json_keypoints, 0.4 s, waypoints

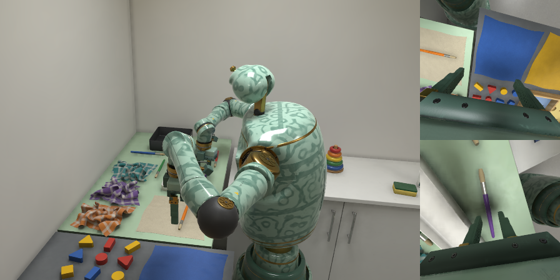R 341 -231 46, 0 0 -100, -98 20 0, 36. L 329 296 203, 0 0 -100, -1 100 0, 110. Base. Camera 110 1235 857, 13 -91 -40, -99 -15 3
{"right": {"points": [341.4, -230.7, 166.0, 368.7, -236.3, 45.9, 313.8, -225.4, 46.0]}, "left": {"points": [329.1, 296.4, 323.0, 328.5, 361.2, 202.9, 329.6, 231.2, 203.1]}, "base": [0.0, 0.0, 0.000]}

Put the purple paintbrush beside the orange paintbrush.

{"right": {"points": [340.4, -240.4, 132.2, 368.3, -247.6, 12.4, 314.1, -233.8, 12.0]}, "base": [0.1, -0.1, 0.000]}
